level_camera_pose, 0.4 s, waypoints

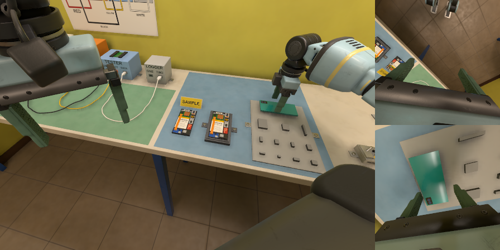R 348 405 530, -1 100 0, -23 -1 -97, 77. L -162 190 189, 0 100 0, -91 0 -42, 110. Base. Camera 453, 0 71 71, 100 0 0
R587601383499600500477499403077 L460547297500600500409500458110 B500500500

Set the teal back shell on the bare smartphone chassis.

R592604384500600500476500403077
